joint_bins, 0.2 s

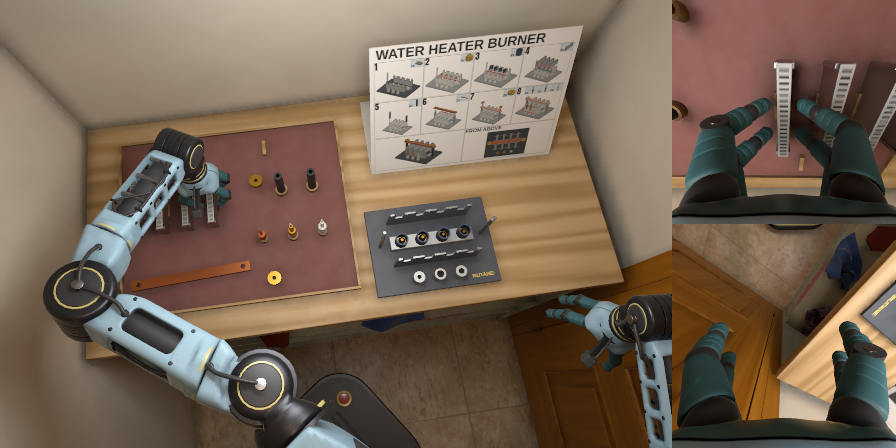R joints 77 18 -71 72 -106 100 141, 547 -77 135, 0 0 -100, 0 100 0, 112, tips 19 -66 131, 19 66 131, -19 66 131, -19 -66 131. L joints 81 118 -101 92 94 -71 -61, 214 645 56, -1 0 -100, -82 58 0, 26, tips 19 21 131, 19 -21 131, -19 -21 131, -19 21 131. Torso joints 713. Base. Camera 150 175 1077, 21 22 -95, 73 -68 0

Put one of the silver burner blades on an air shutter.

128 128 128 128 128 128 128 255 128 128 128 128 128 128 128 128 128 128 128 128 128 128 127 128 128 130 128 60 128 128 128 128 128 128 128 128 128 128 128 128 128 128 128 128
